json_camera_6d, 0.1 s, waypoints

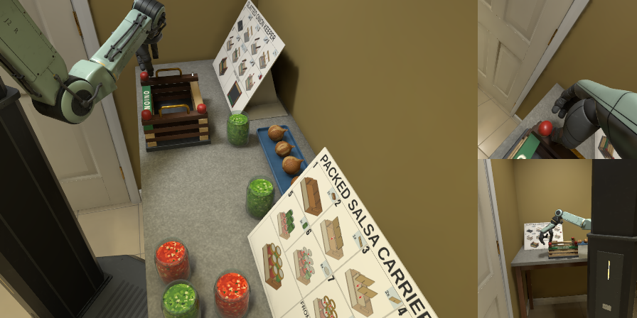R -308 -302 1153, -2 72 69, -37 -64 67, 28, tips 13 36 147, 30 83 150, 8 83 149, -13 48 79. Base. Camera 711, 2 -73 -68
{"arm": {"position": [-0.308, -0.302, 1.153], "rotation": [-0.929, 0.244, -0.278, -0.370, -0.644, 0.669], "gripper": 0.028, "thumb": [0.013, 0.036, 0.147], "index": [0.030, 0.083, 0.150], "middle": [0.008, 0.083, 0.149], "ring": [-0.013, 0.048, 0.079]}, "base": [0.000, 0.000, 0.000]}

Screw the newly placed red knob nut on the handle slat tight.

{"arm": {"position": [-0.314, -0.294, 1.144], "rotation": [-0.929, 0.241, -0.282, -0.371, -0.641, 0.673], "gripper": 0.037, "thumb": [0.018, 0.027, 0.149], "index": [0.031, 0.084, 0.150], "middle": [0.008, 0.083, 0.149], "ring": [-0.013, 0.049, 0.079]}, "base": [0.001, 0.000, 0.000]}
